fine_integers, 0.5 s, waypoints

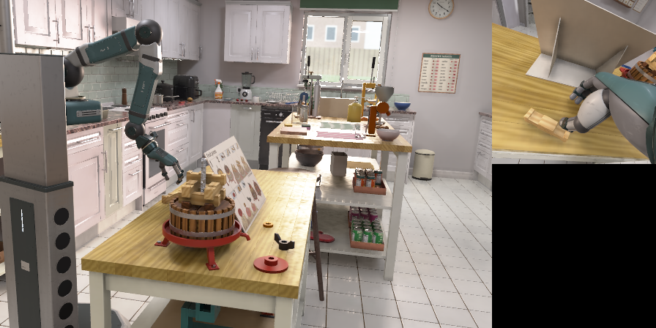R 252 -344 100, 36 0 -93, -1 -100 0, 44, tips 15 17 124, 21 76 125, 4 77 125. Base. Camera -1083 -1403 531, 86 47 -21, 49 -87 4
25195,-34432,10014,30880,-181,5690,4408,1497,1717,12388,2073,7597,12498,401,7652,12521,0,0,0

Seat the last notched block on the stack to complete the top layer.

25916,-32407,9333,30759,-7,6107,4440,1509,1688,12390,2069,7606,12495,404,7662,12517,-4,0,1
